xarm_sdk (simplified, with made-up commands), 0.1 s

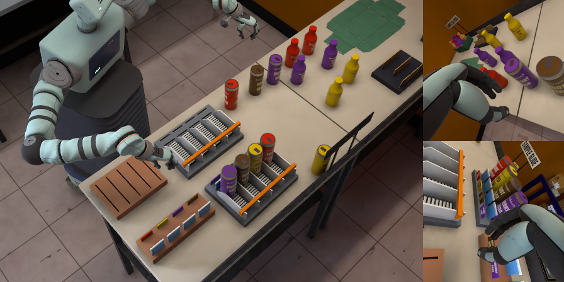R 578 -281 165, 0 1 -100, 82 57 0, 22, tips 13 22 104, 20 56 105, 5 56 105. L 551 341 213, 0 0 -100, -83 -56 0, 23, tips 13 -22 104, 20 -57 105, 5 -57 105. Base. Camera 1129 -915 1511, -29 49 -82, 86 51 0
right.set_servo_cartesian([578.3, -281.3, 164.9, 179.8, -0.5, 124.5])
right.set_gripper_position(228)
right.move_thumb(12.7, 21.8, 104.5)
right.move_index(19.7, 55.8, 105.3)
right.move_middle(5.3, 56.4, 105.1)
left.set_servo_cartesian([550.9, 341.0, 213.5, -179.8, -0.1, -56.0])
left.set_gripper_position(240)
left.move_thumb(12.6, -21.7, 104.4)
left.move_index(20.3, -57.2, 105.3)
left.move_middle(5.3, -57.0, 105.5)
base.move(0.0, 0.0, 0.0)

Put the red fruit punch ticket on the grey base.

right.set_servo_cartesian([587.5, -319.1, 158.0, 180.2, -0.1, 115.5])
right.set_gripper_position(166)
right.move_thumb(12.7, 25.7, 104.0)
right.move_index(19.7, 54.0, 104.8)
right.move_middle(5.4, 55.1, 104.6)
left.set_servo_cartesian([551.0, 341.0, 213.3, -179.7, -0.1, -56.1])
left.set_gripper_position(239)
left.move_thumb(12.2, -20.9, 103.9)
left.move_index(20.3, -57.1, 105.3)
left.move_middle(4.6, -57.3, 105.2)
